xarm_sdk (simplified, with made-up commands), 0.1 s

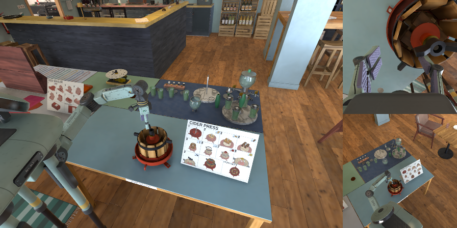R 502 -448 224, -1 0 -100, -93 -36 1, 80. Base. Camera -333 -683 952, 78 7 -62, 6 -100 -4
arm.set_servo_cartesian([501.7, -448.1, 224.3, 179.7, 0.3, -69.1])
arm.set_gripper_position(566)
base.move(0.0, 0.0, 0.0)

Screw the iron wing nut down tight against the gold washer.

arm.set_servo_cartesian([503.4, -448.8, 224.0, 179.9, 0.2, -69.2])
arm.set_gripper_position(565)
